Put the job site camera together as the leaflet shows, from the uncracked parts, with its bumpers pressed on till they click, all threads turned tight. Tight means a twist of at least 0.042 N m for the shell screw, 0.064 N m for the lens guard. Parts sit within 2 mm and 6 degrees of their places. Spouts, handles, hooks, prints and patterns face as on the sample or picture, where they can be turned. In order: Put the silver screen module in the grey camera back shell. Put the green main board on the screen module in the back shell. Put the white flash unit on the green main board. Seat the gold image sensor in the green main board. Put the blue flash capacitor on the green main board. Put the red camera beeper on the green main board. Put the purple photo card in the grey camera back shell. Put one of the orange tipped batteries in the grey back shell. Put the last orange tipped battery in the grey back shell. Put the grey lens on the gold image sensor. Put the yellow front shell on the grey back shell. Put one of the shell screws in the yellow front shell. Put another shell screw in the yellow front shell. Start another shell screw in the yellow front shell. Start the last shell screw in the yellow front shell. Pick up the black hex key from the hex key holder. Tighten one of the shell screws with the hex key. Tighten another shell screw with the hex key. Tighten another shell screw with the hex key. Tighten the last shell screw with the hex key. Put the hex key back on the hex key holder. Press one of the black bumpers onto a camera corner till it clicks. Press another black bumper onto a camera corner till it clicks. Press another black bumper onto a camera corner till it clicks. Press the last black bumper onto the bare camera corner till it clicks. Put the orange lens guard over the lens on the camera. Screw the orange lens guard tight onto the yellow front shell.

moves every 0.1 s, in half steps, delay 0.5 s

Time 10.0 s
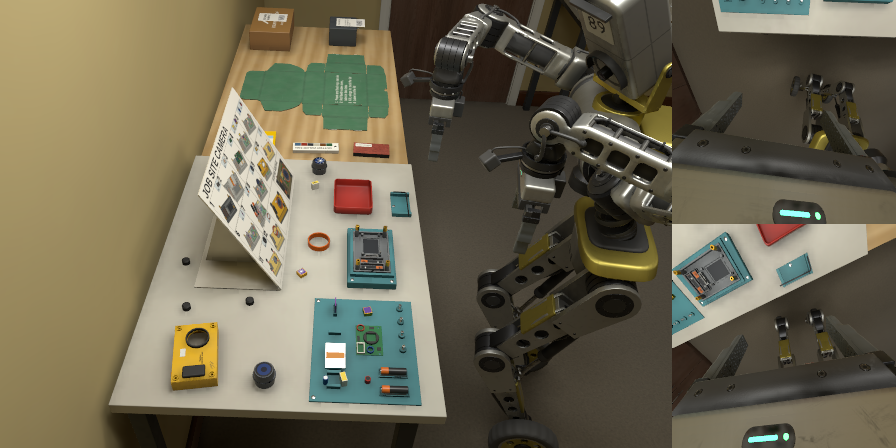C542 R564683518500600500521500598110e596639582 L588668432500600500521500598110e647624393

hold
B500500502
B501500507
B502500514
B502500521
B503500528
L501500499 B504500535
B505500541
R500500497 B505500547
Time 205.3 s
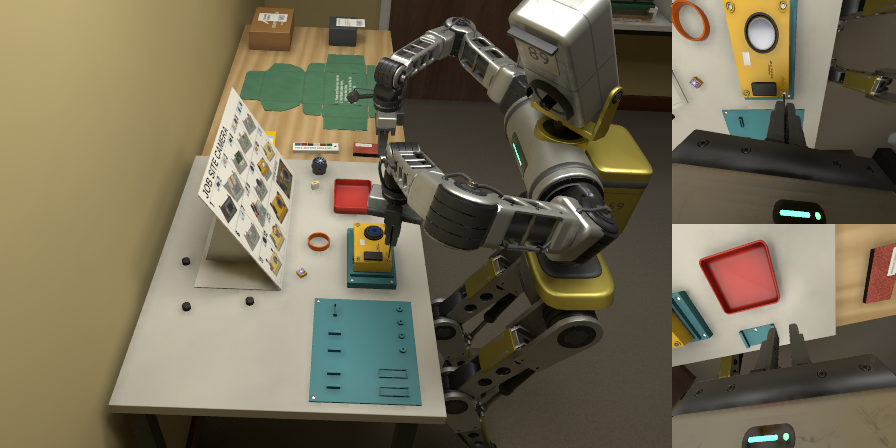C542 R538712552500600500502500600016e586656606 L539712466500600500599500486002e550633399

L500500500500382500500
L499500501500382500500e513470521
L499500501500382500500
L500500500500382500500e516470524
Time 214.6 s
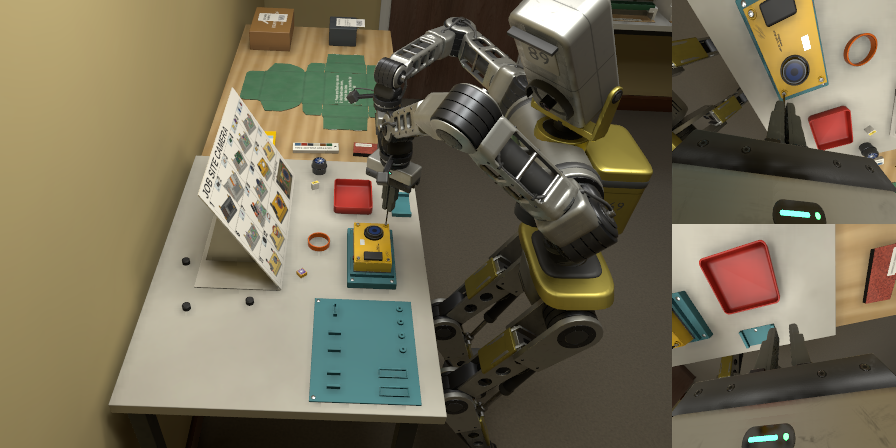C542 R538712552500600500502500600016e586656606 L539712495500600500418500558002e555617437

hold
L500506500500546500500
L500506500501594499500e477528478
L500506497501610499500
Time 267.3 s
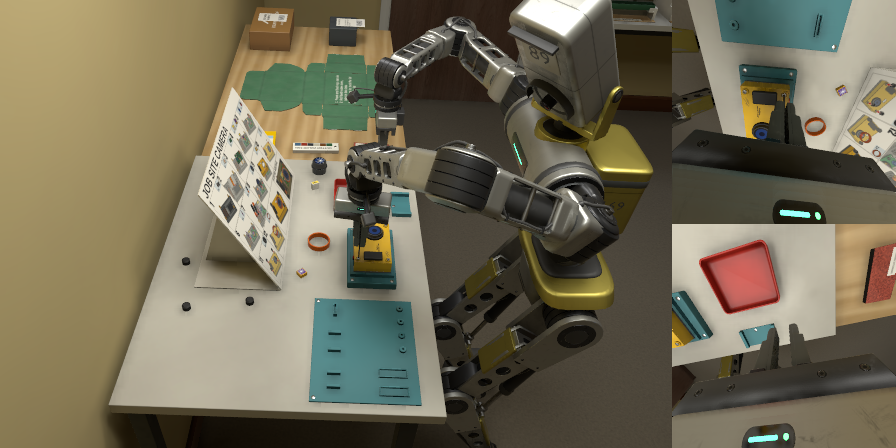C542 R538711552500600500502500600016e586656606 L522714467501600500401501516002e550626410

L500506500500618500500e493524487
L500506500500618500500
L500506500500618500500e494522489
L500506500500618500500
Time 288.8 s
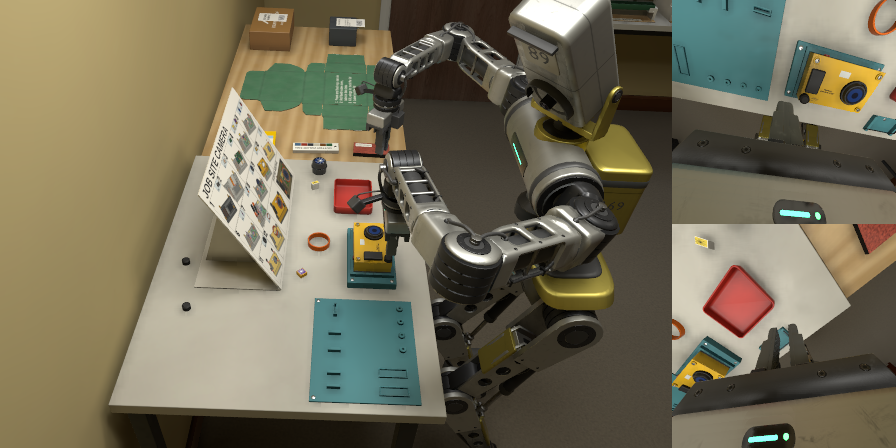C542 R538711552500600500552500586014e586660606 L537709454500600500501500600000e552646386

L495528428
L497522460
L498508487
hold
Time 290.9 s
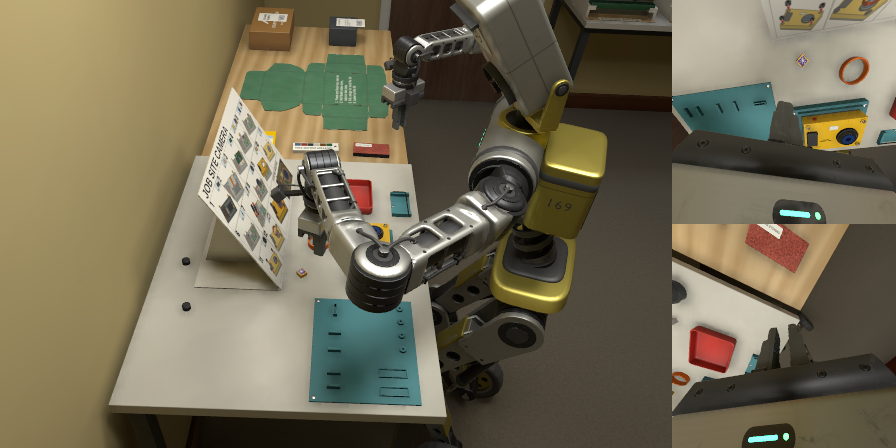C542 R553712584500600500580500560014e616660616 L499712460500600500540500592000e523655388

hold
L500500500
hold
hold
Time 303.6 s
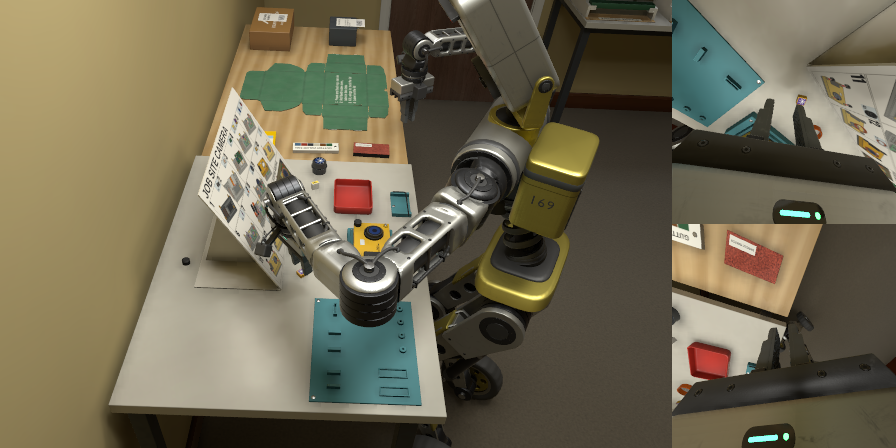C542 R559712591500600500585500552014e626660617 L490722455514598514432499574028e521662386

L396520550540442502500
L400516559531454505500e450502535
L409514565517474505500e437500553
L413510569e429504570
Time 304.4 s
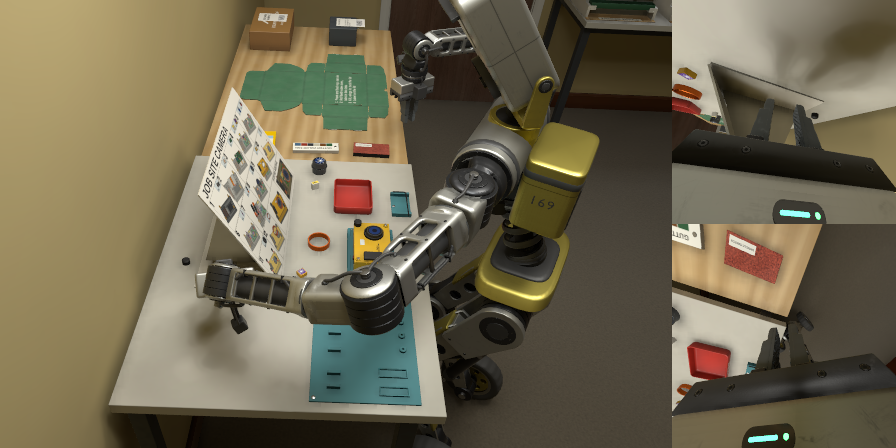C542 R559712591500600500585500552014e626660617 L450730452486573567402501478028e520665387

L472504532501500501500
L492502511
hold
hold
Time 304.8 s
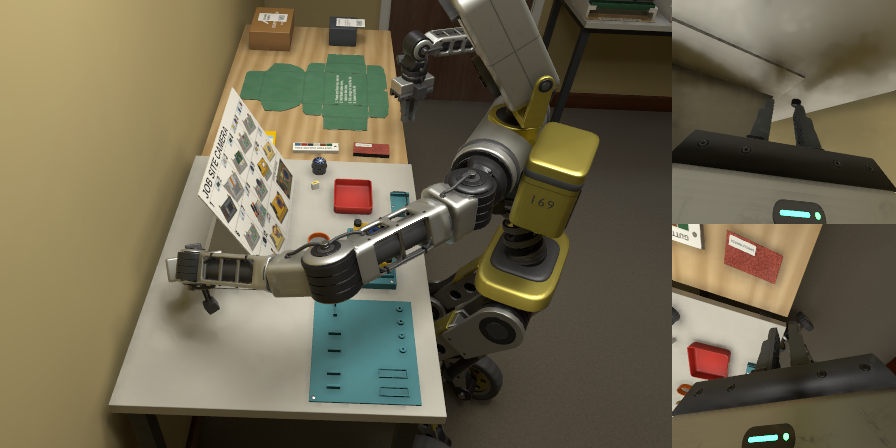C542 R559712591500600500585500552014e626660617 L432732467482571568403500475028e505668404

L499510504
L497518506
L497522509
L497522509
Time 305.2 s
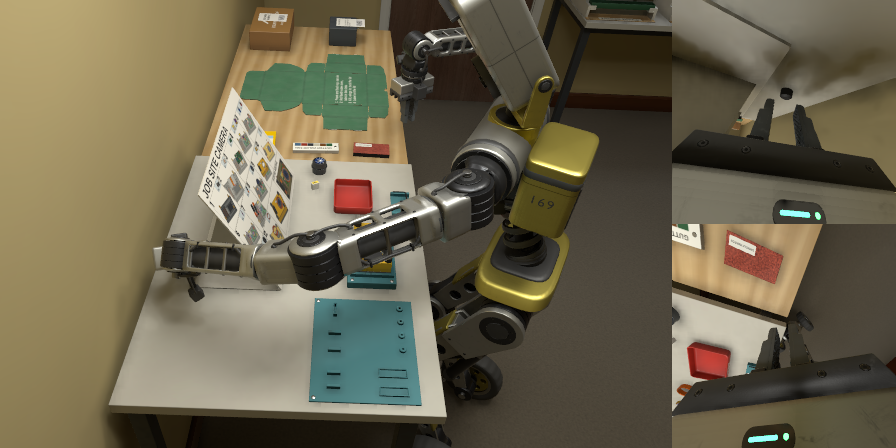C542 R559712591500600500585500552014e626660617 L425733474482570569403500475028e500673414

hold
L499504501
hold
hold
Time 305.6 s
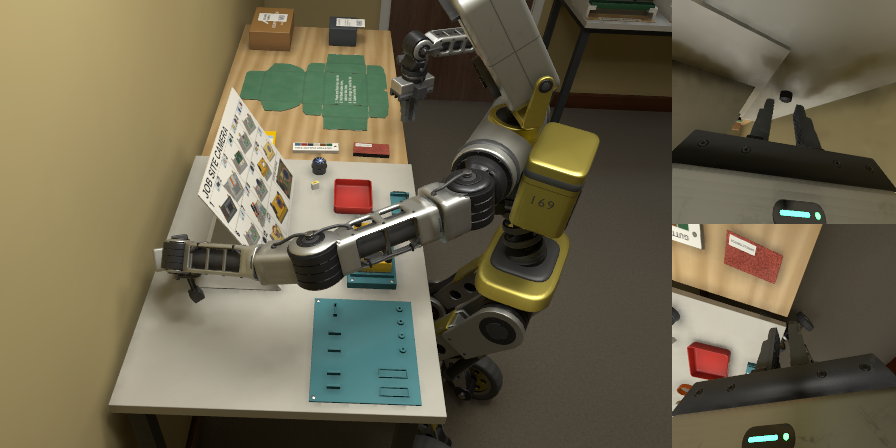C542 R559712591500600500585500552014e626660617 L424735475482570569403500475028e499674415

L500500500497502500472
hold
L500500500500500500500
hold
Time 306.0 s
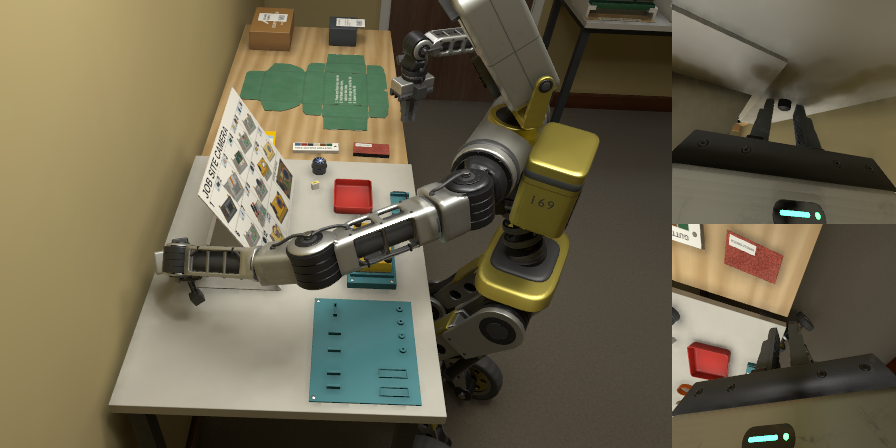C542 R559712591500600500585500552014e626660617 L424738476482570569403500475028e499676417

L501498499
L500488500
L504478496
L531480477
L559486454
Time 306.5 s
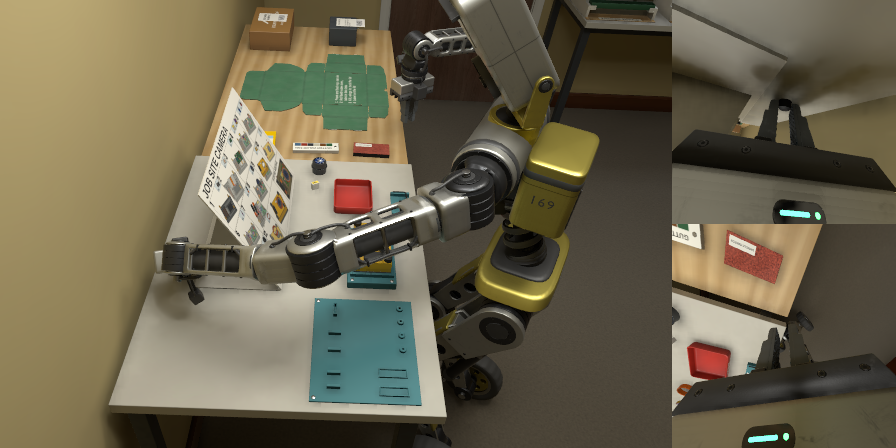C542 R559712591500600500585500552014e626660617 L424738476482571568403500475017e499676417

L577488438500508500500
L585488435501516499500
L588488435501524499500
L592486434501532499500
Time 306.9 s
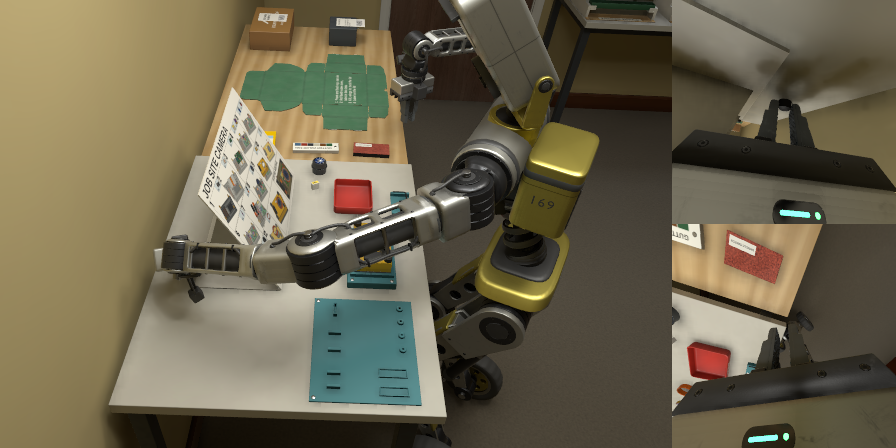C542 R559712591500600500585500552014e626660617 L424736475482571568403500475017e499674416

L594488435501536499500
L594486438500538500500
L601486451500540500500
L608484469501542499500
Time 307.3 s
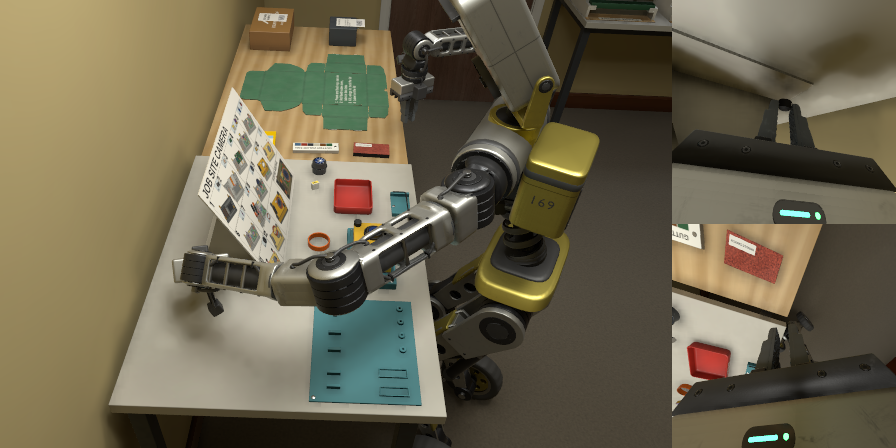C542 R559712591500600500585500552014e626660617 L440733463486571569402500480017e510670398

L610484496500542497500
L608486521499542499500
L602486544501540499500
L597486555501540499500
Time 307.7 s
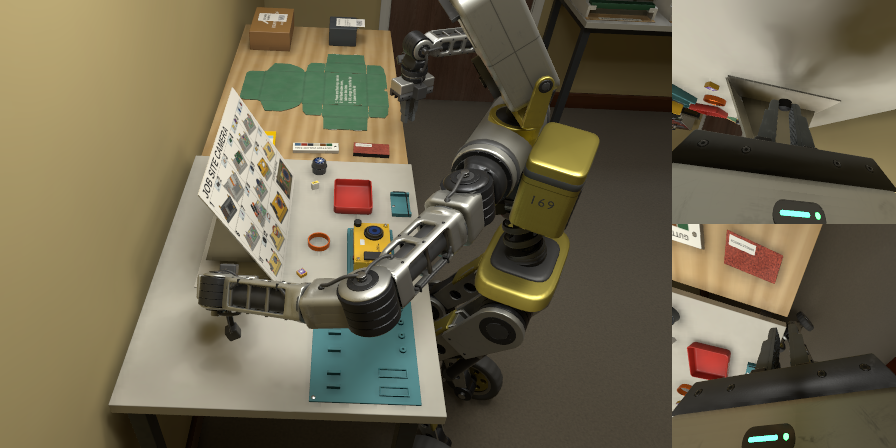C542 R559712591500600500585500552014e626660617 L460730449503571571400499504017e522667386

L594486561500538500500
L594486561501536499500
L595484551501534499500
L592486540501530499500
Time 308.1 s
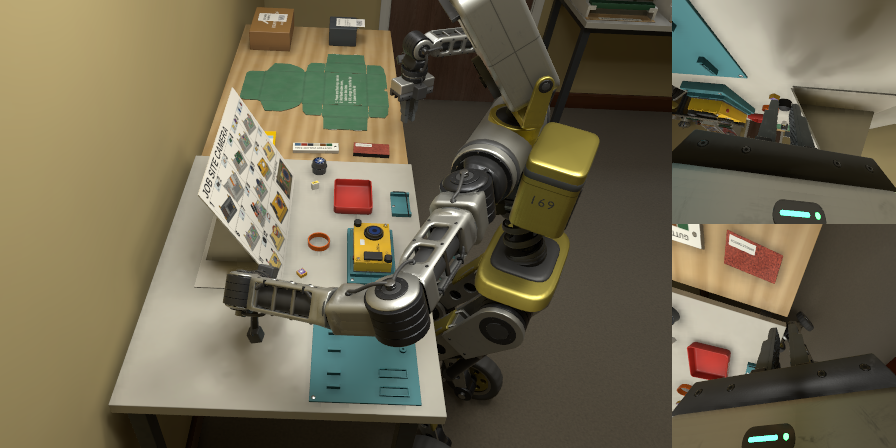C542 R559712591500600500585500552014e626660617 L483726447524571566406500534017e531663380

L578490529500518500500
L557494522500508500500
L530498512
L510500504
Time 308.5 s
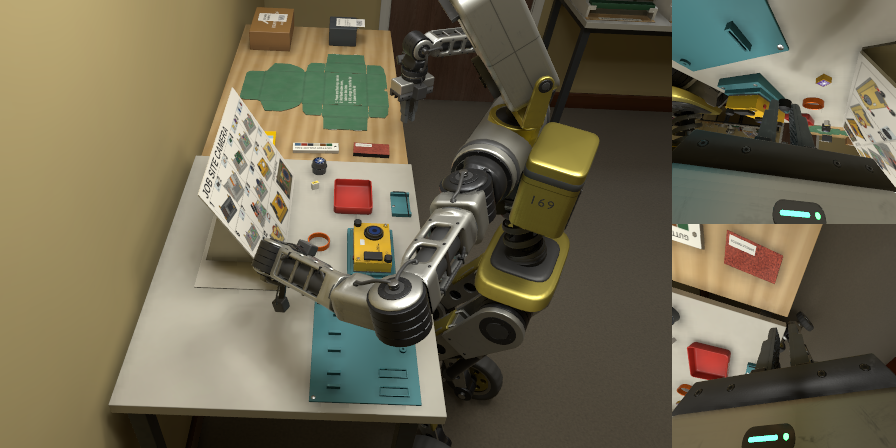C542 R559712591500600500585500552014e626660617 L504723460542570557419499559017e530663380

hold
hold
L500504500499502499500
L500508500
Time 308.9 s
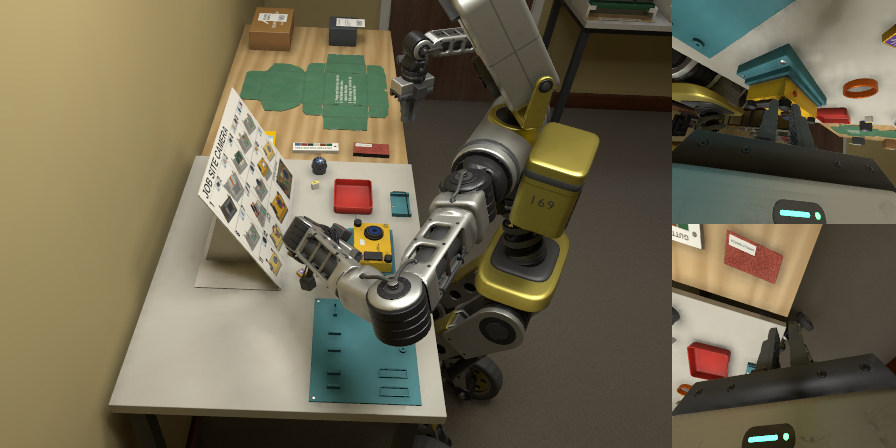C542 R559712591500600500585500552014e626660617 L521721467550571550429499571017e530663380

L500510500
L500510500
hold
hold
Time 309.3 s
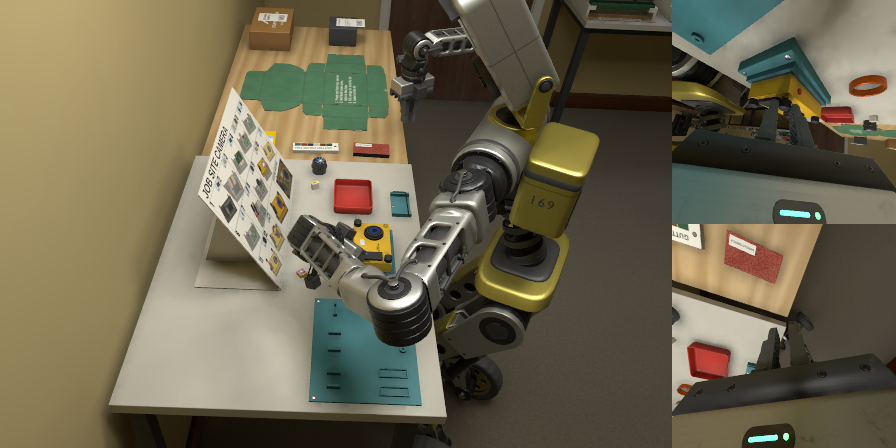C542 R559712591500600500585500552014e626660617 L523721467550570550430500571017e531663380

L500504500500500500510
L499504499500500500508
hold
L500500500
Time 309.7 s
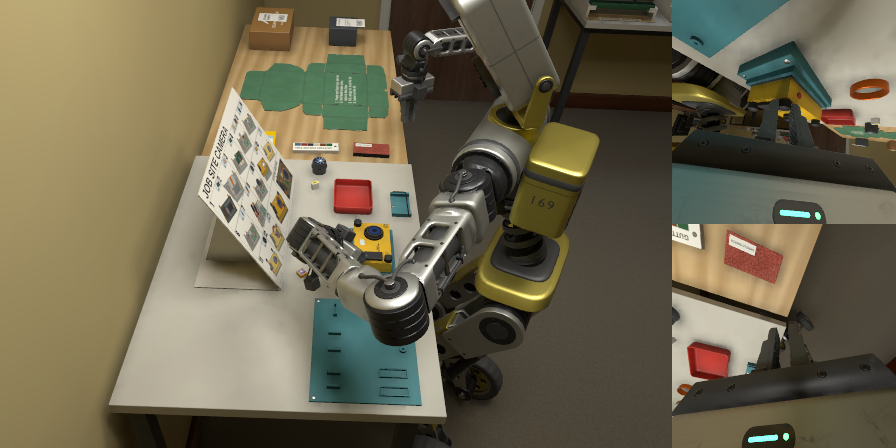C542 R559712591500600500585500552014e626660617 L523723467551570550430500572017e530663380

L500494500492502509500
L499482499476502524500
L500482497462500539500
L500494497453500549500
L497502500448500550500
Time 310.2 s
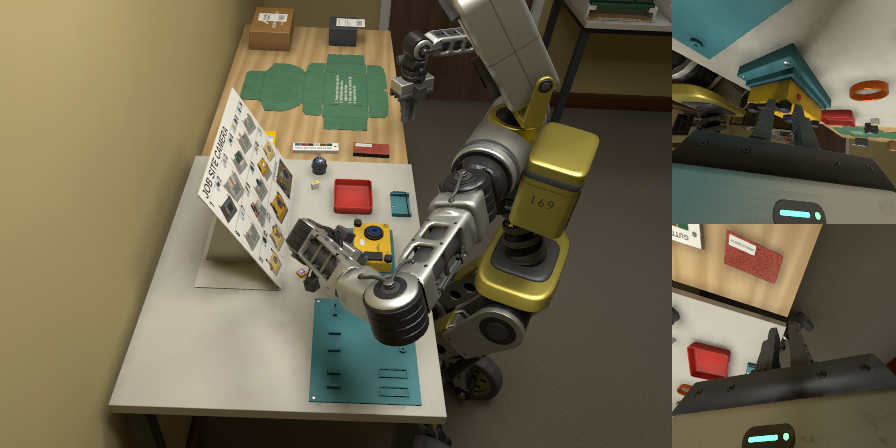C542 R559712591500600500585500552014e626660617 L523723467551570550430500572025e530663381

Re501500499 L493502502465498536500e445506539
hold
hold
L501500499500500500500
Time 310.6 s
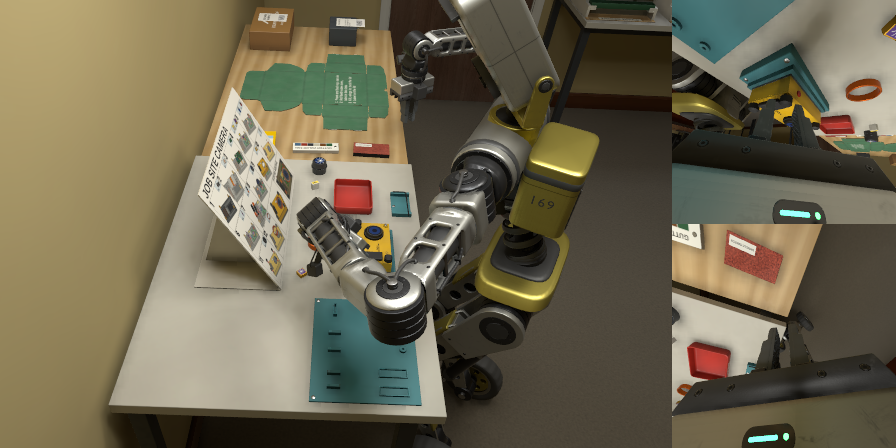C542 R559712591500600500585500552014e626660617 L523721467539585537431500572025e529663381

hold
hold
L507498507510500490475
L513498513517500483500
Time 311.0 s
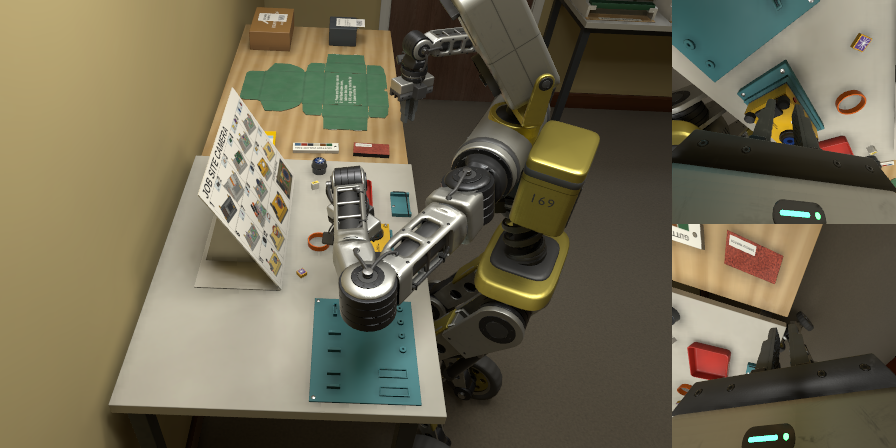C542 R559712591500600500585500552014e626660617 L522721467514598514430500572025e520664387

L509498508511500489500
L503500503504500496500
L500506500
L500510500
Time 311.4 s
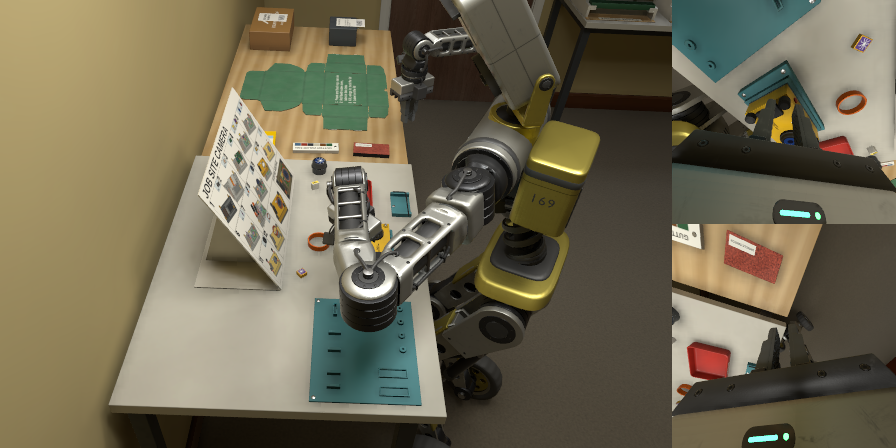C542 R559712591500600500585500552014e626660617 L522721467514598514430500572025e520664387

hold
L500506500
hold
hold
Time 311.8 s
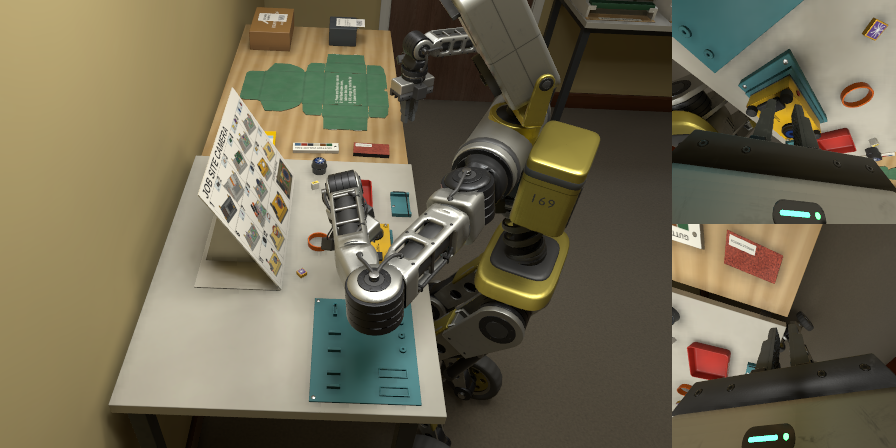C542 R559712591500600500585500552014e626660617 L524720469522595521431500572010e522664385

L500514500
L501522501
L501530501
L503536503
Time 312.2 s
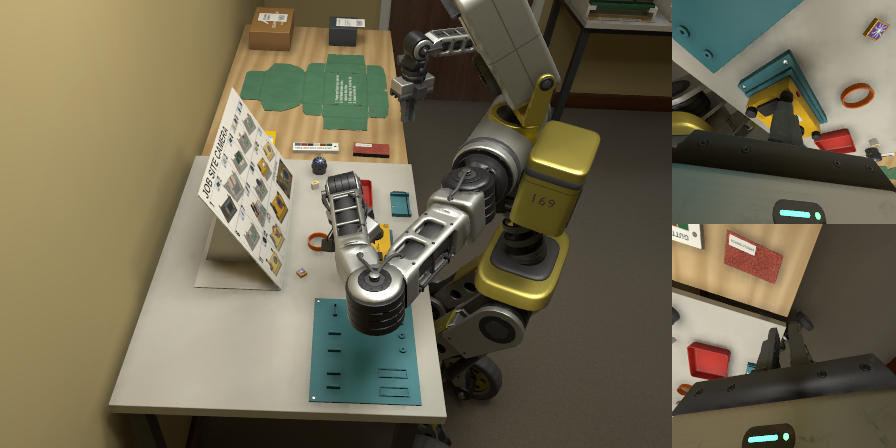C542 R559712591500600500585500552014e626660617 L524721469522595522430500572000e522664385

L503538503
L503536503
L501522501
L500506500
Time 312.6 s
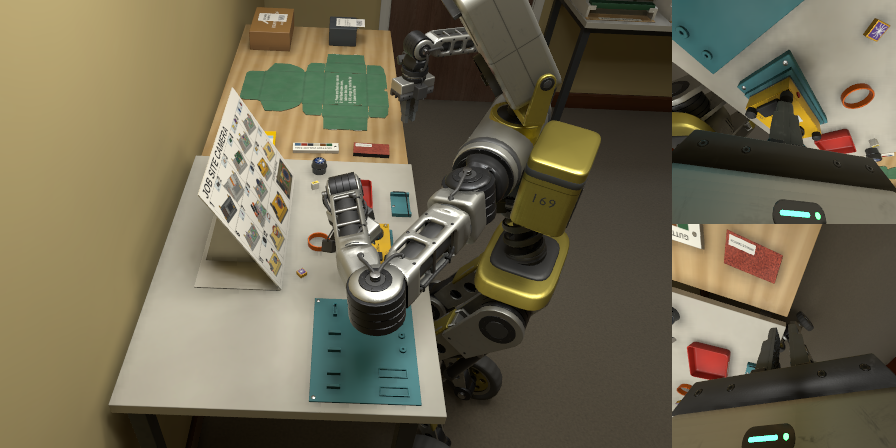C542 R559711591500600500585500552014e626660617 L524721469522595522430499572000e522664385

L500504500
hold
hold
hold
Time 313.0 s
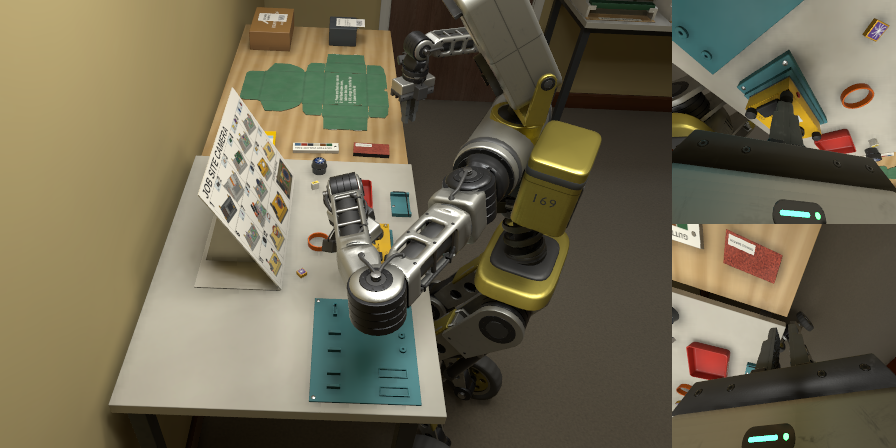C542 R559712591500600500585500552014e626660617 L524721469521595522430499572000e522664385

L500496500
L500488500
L500478500
L497472500499504501500
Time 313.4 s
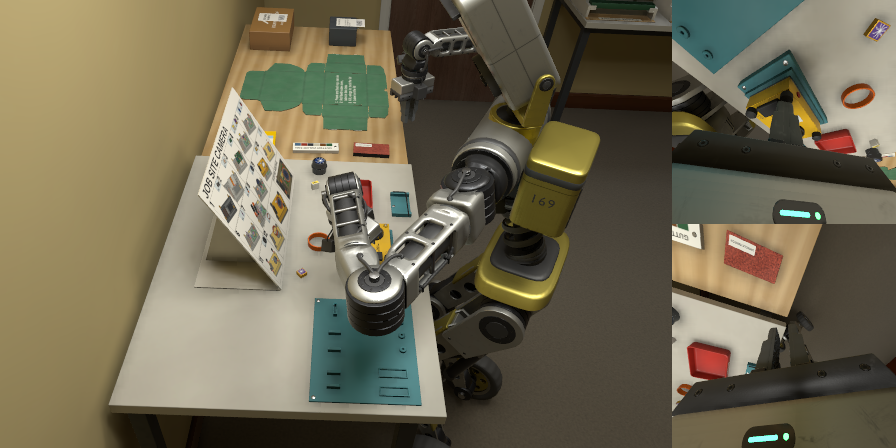C542 R559712591500600500585500552014e626661617 L524721469522595521430500572000e522664385

L484462502494524506500
L470454502492548511500
L455462503490566516500
L443478504490574519500
L438488507495574520500
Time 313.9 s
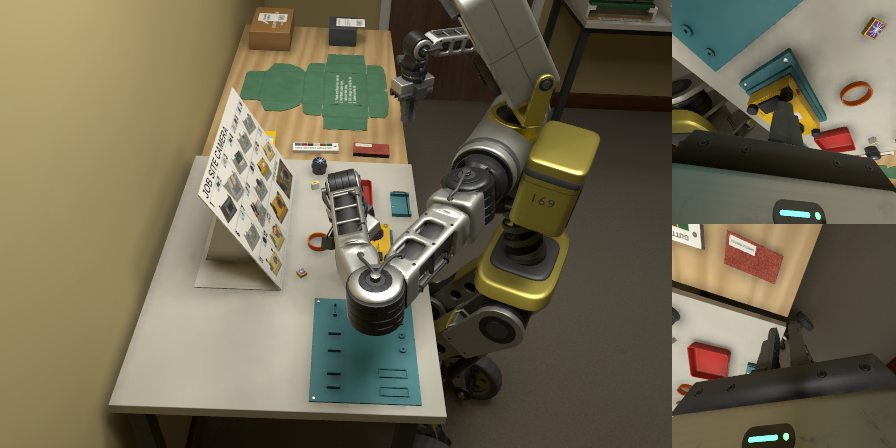C542 R559712591500600500585500552014e626660617 L524719469522595522430500572000e522664385

L438494507497574520500
L436498508500576520500
Re501500499 L435502509503574517500e486484517
L439514511502564513500
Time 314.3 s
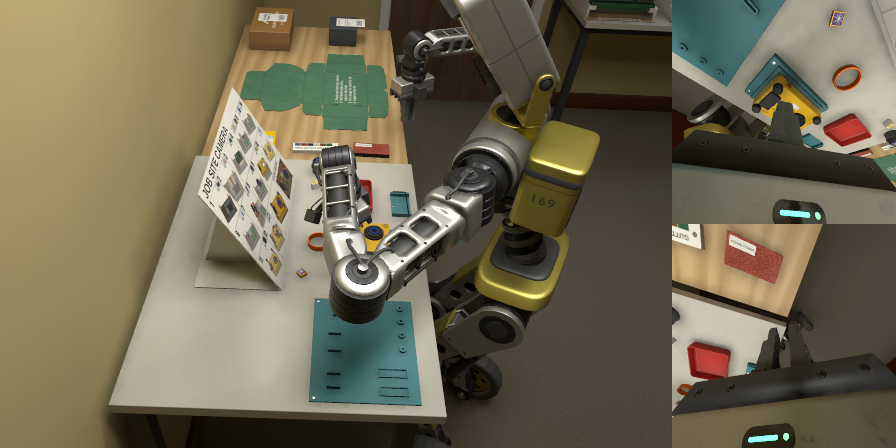C542 R559712591500600500585500552014e626660617 L518710469520598510456500590000e515664392

L446522509502552510500
L470518505501530504500
L490506502501510501500
hold
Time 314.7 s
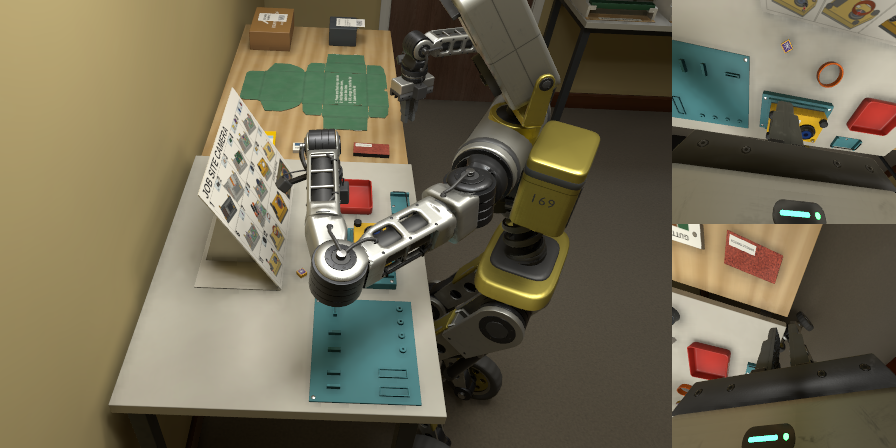C542 R559712591500600500585500552014e626660617 L504708470507600500512500599000e508665400

hold
hold
B499500505
B498500514
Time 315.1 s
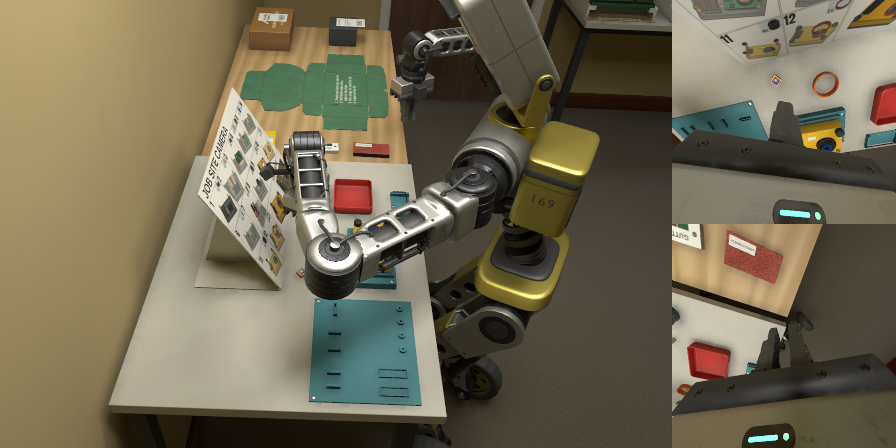C542 R559712591500600500585500552014e626660617 L493712472500600499548500588000e506664402

B496500525
R499500499 L501500499 B494500534
B493500543
L501500499 B492500551
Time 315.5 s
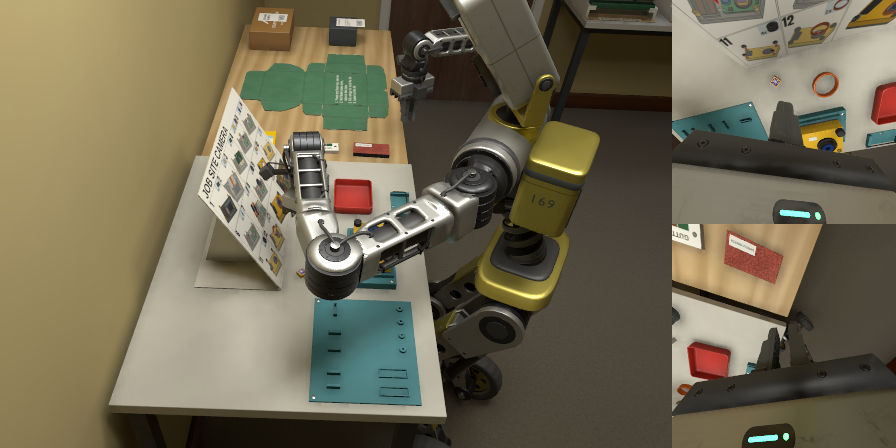C542 R558712591500600500585500552014e626660617 L493712472500600500548500588000e506664402

B491499559
R499500499 L500500497 B489499565
B488499570
B488499574
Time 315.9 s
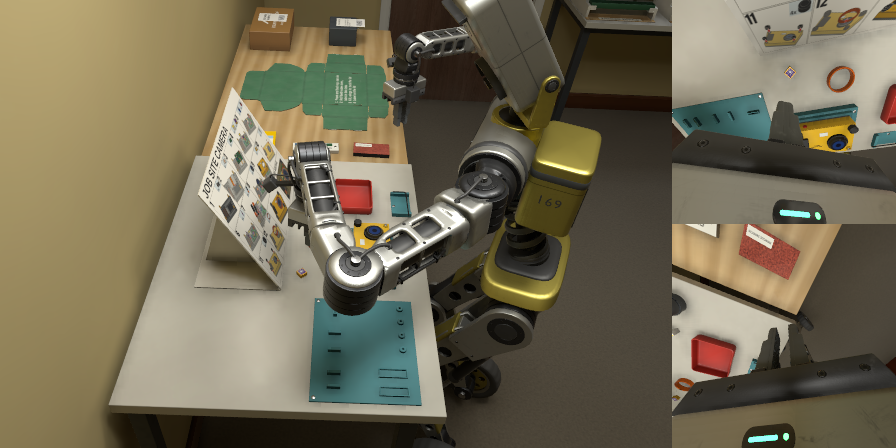C542 R552712586500600500581500559014e618660617 L497711462500600500541500591000e514664394

B488499578
B487499580
B487499580
B487499579
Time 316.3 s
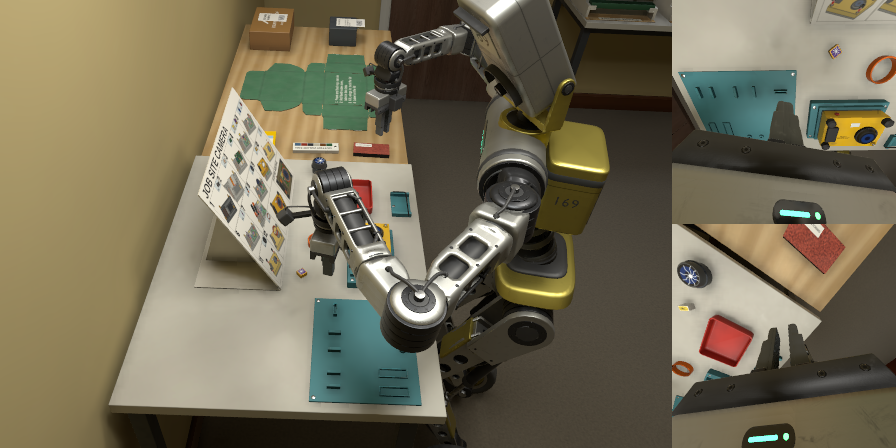C542 R538712572500600500568500573014e599660616 L507711440500600500523500597000e535664378

B488499576
B488500573
B489500569
B490499563
